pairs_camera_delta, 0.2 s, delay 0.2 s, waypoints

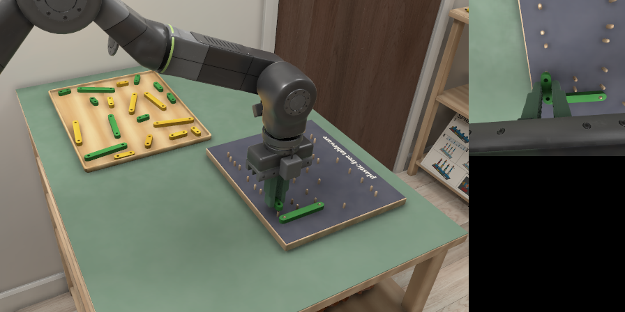R 76 78 914, -4 81 59, 88 -25 41, 13. Base. Camera 654, 3 -81 -59

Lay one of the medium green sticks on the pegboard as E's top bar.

position x=+0 y=+5 z=+4 rotation rx=-0.1 ry=+0.4 rz=+0.1 grip=-13 | base forward=+0 left=+0 turn_left=+0.0
